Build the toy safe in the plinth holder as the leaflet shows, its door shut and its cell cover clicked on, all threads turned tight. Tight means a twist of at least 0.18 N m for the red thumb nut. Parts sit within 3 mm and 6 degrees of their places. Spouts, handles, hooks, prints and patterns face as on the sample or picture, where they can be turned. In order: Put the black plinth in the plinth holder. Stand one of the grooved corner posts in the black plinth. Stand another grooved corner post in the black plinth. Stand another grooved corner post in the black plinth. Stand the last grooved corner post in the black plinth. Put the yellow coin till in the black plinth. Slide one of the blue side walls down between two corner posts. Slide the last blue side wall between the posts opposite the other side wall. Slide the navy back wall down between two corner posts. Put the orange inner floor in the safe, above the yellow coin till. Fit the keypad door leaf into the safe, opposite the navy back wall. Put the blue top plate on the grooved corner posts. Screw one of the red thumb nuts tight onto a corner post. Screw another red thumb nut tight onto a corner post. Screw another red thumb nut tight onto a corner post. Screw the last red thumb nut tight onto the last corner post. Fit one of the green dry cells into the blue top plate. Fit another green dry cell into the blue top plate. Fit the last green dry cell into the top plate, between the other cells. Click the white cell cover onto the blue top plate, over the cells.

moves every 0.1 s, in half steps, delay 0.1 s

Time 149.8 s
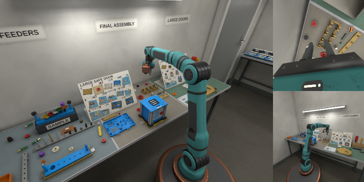C534 R530658555497600501593504463037

R500616554501514501500
R500618534501508501500
R500600517
R500574506
R500544500
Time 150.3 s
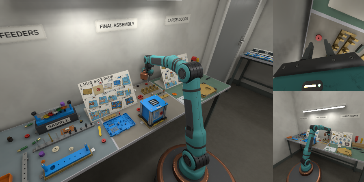C534 R530680563496600501590504457037

hold
hold
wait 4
R500494497
hold
hold
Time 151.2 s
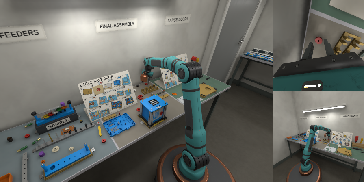C534 R530684563496600502590504457037

hold
hold
R500512500
R500528500
R500536500
R500532500
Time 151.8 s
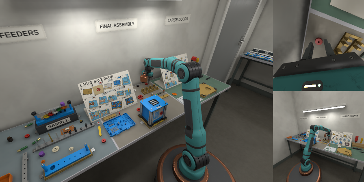C534 R530687563496600502590505457037

R500520497
hold
hold
hold
R501496499500502500464
hold
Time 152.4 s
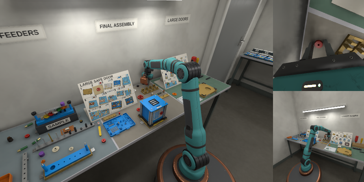C534 R530691563496600502590504457037

hold
R500498497
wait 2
R499480499
R500460497
R499432496
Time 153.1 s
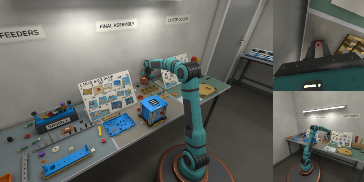C534 R530688563496600502590504456024

R500410492500498500500
R502388484500496500500
R503374472501494499500
R505370453501490499500
R505376436501486499500
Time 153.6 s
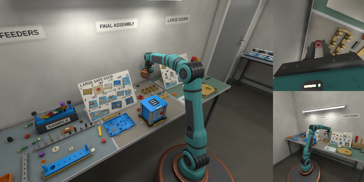C534 R530666560496600502591504459024

R506388418500482500500
R508402402499480499500
R508420386500476497500
R510434376500474497500
R510452367500472497500
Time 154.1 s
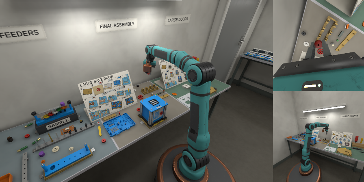C534 R532647542497600502596504472024

R511464363499470499500
R510478361499470499500
R511486360499468499500
R511492360499468499500
R510496359499468499500
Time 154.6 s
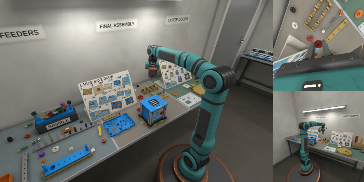C534 R535642510498600501600502497024

R511498357499470499500
R511500357500470497500
R513502359499470499500
R511504360499470499500
R511508366499470499500
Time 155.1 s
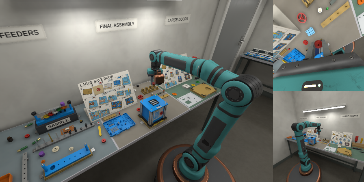C534 R537642483499600501599501517024

R510512373499472499500
R508520402499478499500
R506526438497486500500
R503522469
hold
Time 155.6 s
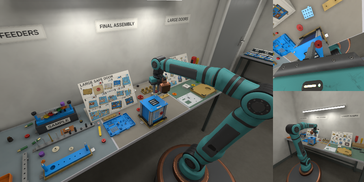C534 R539647461500600500594500533024

R501502496
hold
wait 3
R501500499
hold
hold
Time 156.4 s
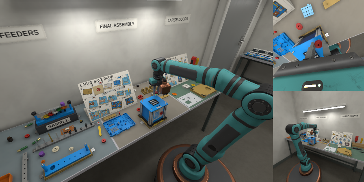C534 R539647461500600500594500534024

hold
R503504500
R503510500
R503512500
R501512499
R501510499
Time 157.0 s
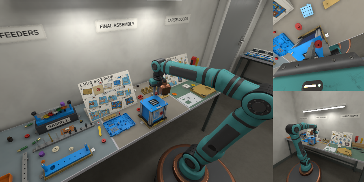C534 R539649461500600500594500534024

R501510499
R501510499
R501508499
R501504499
hold
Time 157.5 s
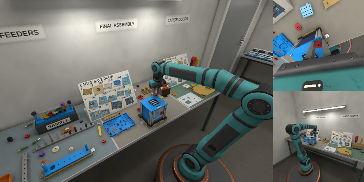C534 R539651461499600500594501534024

hold
hold
R501500499501544499500
R501500499501590499500
R501500499500624500500
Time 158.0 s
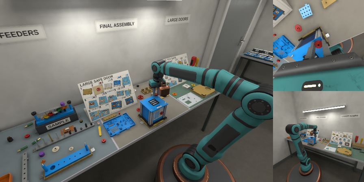C534 R539651461500600500599500513023

R501500499500636500500
R501500499500638500500
R501500499500638500500
R501500499500638500500
R501500499500638500500
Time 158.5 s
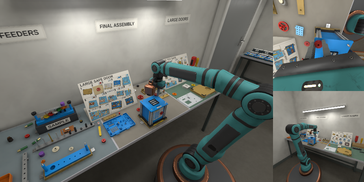C534 R539652461500600500572500430023

R501500499500640500500
R501500499500640500500
R500500500500638500500
R500500500500638500500
R500500500500638500500
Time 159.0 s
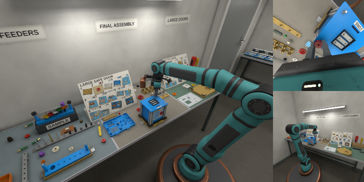C534 R539652461500600500478500402023

R501500499501638501500
R500500500501638501500
R500500500501638501500
R500500500500638500500
R500500500500638500500
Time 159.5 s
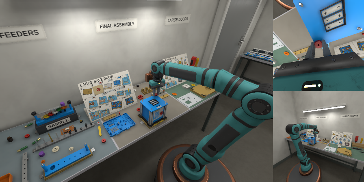C534 R539652461500600500403500478023

R500500500501638501500
R500500500501638501500
R500500500501638501500
R500500500500638500500
R501500499500638500500
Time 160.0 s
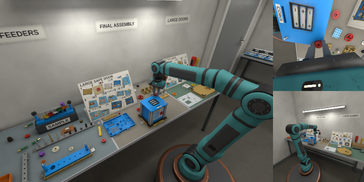C534 R539652461500600500430500571023

R501500499500638500500
R501500499500638500500
R501500499500638500500
R501500499500638500500
R501500499500632500500
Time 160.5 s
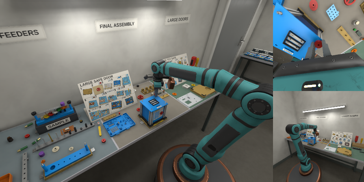C534 R539652461500600500524500597023

R501500499500594500500
R501500499500550500500
hold
hold
hold
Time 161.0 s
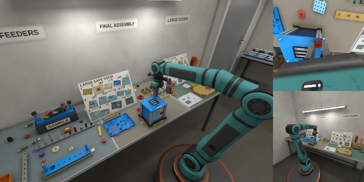C534 R539652461500600500561500579023

hold
R501500499500500500510
R501500499500500500508
hold
hold
R501498499500476500500
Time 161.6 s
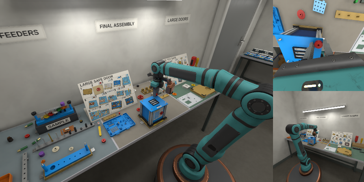C534 R539652461500600500561500579031

R501498499500432500500
R501498499500392500500
R501498499500372500500
R501498499501364501500
R501498499501364501500
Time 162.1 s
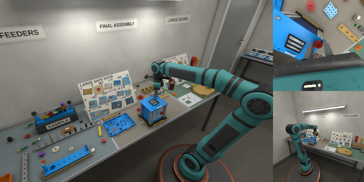C534 R539652461500600499495501600031

R501498499503362500500
R501498499501362499500
R501498499501362499500
R501498499500364500500
R501498499500364500500
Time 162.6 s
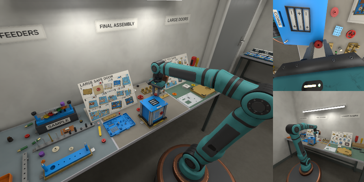C534 R539652461500600500417500556031

R501498499500364500500
R501498499500362500500
R501496499500362500500
R501496499500362500500
R501498499499364501500
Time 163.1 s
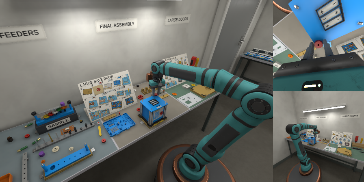C534 R539652461501600500409501459031

R501498499499364501500
R501498499499364501500
R501498499501362501500
R501498499501362501500
R501498499500362500500
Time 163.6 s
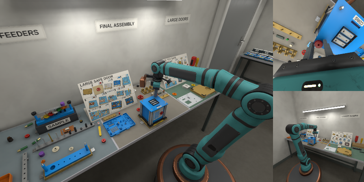C534 R539652461500600500497500400031

R501498499500362500500
R501498499500364500500
R501498499500364500500
R501498499500388500500
R500498500500430500500
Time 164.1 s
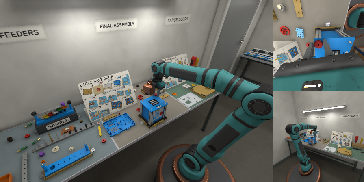C534 R539652461500600500582501442031

hold
hold
R501498499500498500469
hold
hold
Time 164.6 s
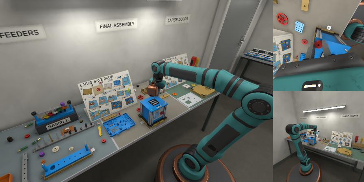C534 R539652461499600500589501454024

hold
R501498499500526500500
R501498499500568500500
R501498499500608500500
R501498499500628500500
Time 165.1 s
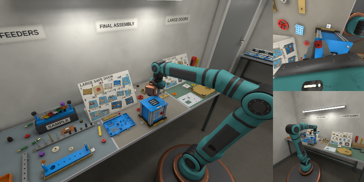C534 R539652461500600500570501428024

R501498499500634500500
R501498499500636500500
R501498499500638500500
R500498500499638501500
R500498500499638501500
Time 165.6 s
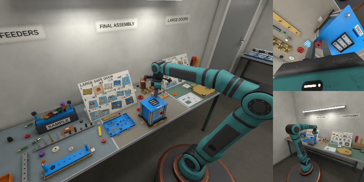C534 R539652461500600500477500403024

R500498500499636501500
R501498499500636500500
R501498499500636500500
R501498499500638500500
R500498500500638500500
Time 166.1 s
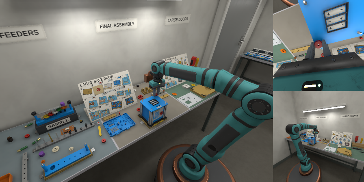C534 R539652461500600500409500459024

R500498500501638501500
R500498500501638501500
R500498500501638501500
R501498501500636500500
R503498500500636500500
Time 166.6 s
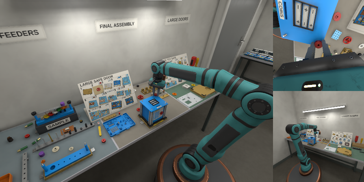C534 R539652461500600500417500556024

R503498500501638501500
R503498500501638501500
R501498499500638500500
R501498499500636500500
R501498499500636500500
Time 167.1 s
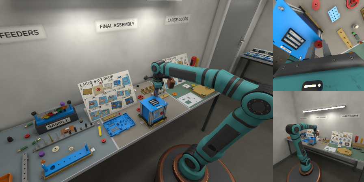C534 R539652461500600500514500599024

R501498499500612500500
R501498499500570500500
hold
hold
hold
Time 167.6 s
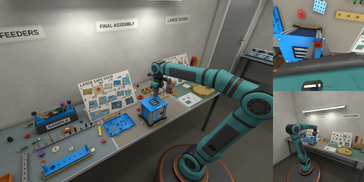C534 R539652461500600500561500580024

hold
R501498499500500500510
R501498499500500500507
hold
hold
R501498499500494500500
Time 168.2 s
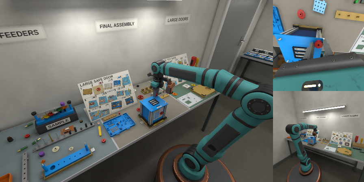C534 R539652461500600500561500580031

R501498499500456500500
R501498499500412500500
R501498499501380501500
R501498499501366501500
R501498499500364500500
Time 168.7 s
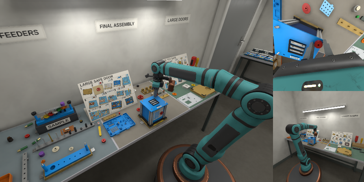C534 R539652461500600500524500597031

R501498499501362499500
R501498499501362499500
R501498499501362501500
R501498499500364500500
R501498499500364500500
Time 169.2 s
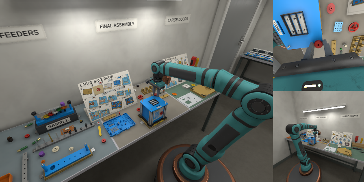C534 R539652461500600500430500572031

R501498499500364500500
R501498499501362501500
R501498499501362501500
R501498499501362501500
R501498499500364500500
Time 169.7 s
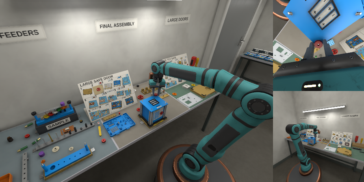C534 R539652461500600500405500469031

R501498499500364500500
R501498499500362500500
R501498499500362500500
R501498499500362500500
R501498499500364500500
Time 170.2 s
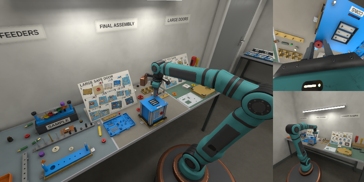C534 R539652461500600500467500406031

R501498499500364500500
R501498499500364500500
R501498499500362500500
R500498500500370500500
R500498500500408500500
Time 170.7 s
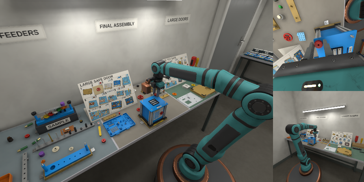C534 R539652461500600500563501422031

R501498499499452499500
R501498499
R501498499500496500469
hold
hold
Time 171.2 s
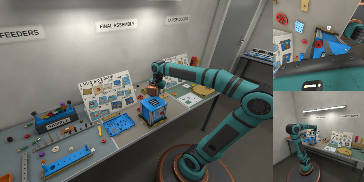C534 R539652461500600500589500454024

hold
R501498499500508500500
R501498499500546500500
R501498499500588500500
R501498499500620500500
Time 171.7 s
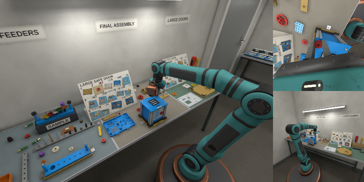C534 R539652461500600500585500447024

R501498499500632500500
R501498499500636500500
R501498499500638500500
R500498500500638500500
R500498500500638500500
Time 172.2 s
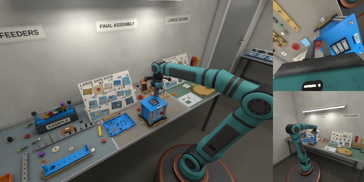C534 R539652461500600500507500400024

R500498500500636500500
R501498499501636501500
R501498499501638501500
R500498500501638501500
R500498500500638500500
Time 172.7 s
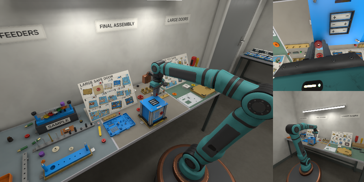C534 R539652461500600500419500441024

R500498500500638500500
R500498500500638500500
R500498500501636501500
R500498500501636501500
R501498499501638501500
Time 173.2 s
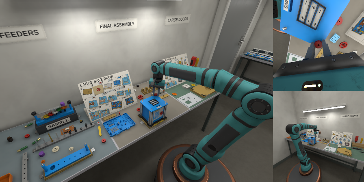C534 R539652461500600500408500538024

R501498499501638501500
R501498499501638501500
R501498499500636500500
R501498499500638500500
R501498499500638500500
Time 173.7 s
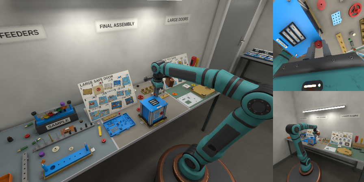C534 R539652461500600500494500600024

R501498499500630500500
R501498499500592500500
hold
hold
R501498499500504500500
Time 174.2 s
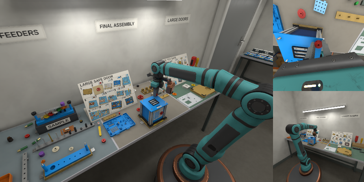C534 R539652461500600500560500580024

hold
hold
hold
R501498499500500500510
R501498499500500500507
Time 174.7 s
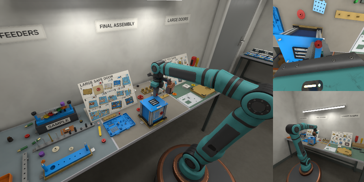C534 R539652461500600500561500579026

hold
hold
R501498499500476500500
R501498499500432500500
R501498499500392500500
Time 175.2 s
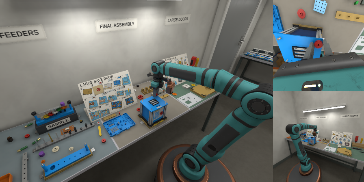C534 R539652461500600500555500583031

R501498499501372501500
R501498499501366501500
R501498499501364501500
R501498499501362499500
R501498499501362499500
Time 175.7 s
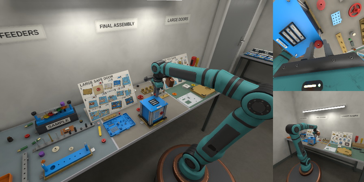C534 R539652461500600500465500594031

R501498499501362499500
R501498499500362500500
R501498499500364500500
R501498499500364500500
R501498499501364501500
